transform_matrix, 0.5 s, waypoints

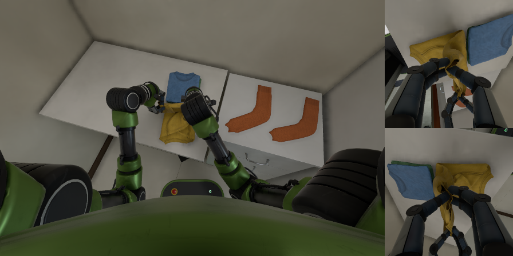R 463 6 947, 25 10 -96, -97 4 -25, 0, tips 0 -6 142, 12 7 145, -12 7 145. L 475 136 951, 18 -20 -96, 88 -41 25, 0, tips 0 5 142, 12 -7 145, -12 -7 145. Base. Camera 92 0 1572, 40 0 -91, 0 -100 0
right matrix: -0.011 -0.968 0.250 0.463 -0.995 0.036 0.097 0.006 -0.103 -0.248 -0.963 0.947; gripper: 0.000; thumb: 0.000 -0.006 0.142; index: 0.012 0.007 0.145; middle: -0.012 0.007 0.145
left matrix: 0.445 0.878 0.178 0.475 0.890 -0.411 -0.197 0.136 -0.099 0.246 -0.964 0.951; gripper: 0.000; thumb: 0.000 0.005 0.142; index: 0.012 -0.007 0.145; middle: -0.012 -0.007 0.145
base: 0.000 0.000 0.000

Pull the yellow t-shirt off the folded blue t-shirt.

right matrix: 0.002 -0.945 0.327 0.402 -0.995 0.031 0.095 0.012 -0.100 -0.326 -0.940 0.860; thumb: 0.000 0.004 0.137; index: 0.012 -0.001 0.141; middle: -0.012 -0.001 0.142
left matrix: 0.461 0.852 0.250 0.412 0.883 -0.411 -0.228 0.142 -0.091 0.325 -0.941 0.861; thumb: 0.000 -0.003 0.138; index: 0.012 0.002 0.141; middle: -0.012 0.001 0.141
